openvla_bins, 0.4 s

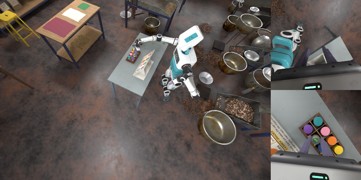R -14 -588 1935, -27 47 84, -32 -87 38, 41. L 445 -89 1464, -22 16 96, -85 46 -27, 57. Base. Camera 1615, 7 -42 -91

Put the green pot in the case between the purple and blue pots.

126 139 151 128 127 128 70 128 128 128 128 128 128 114 128 128 128
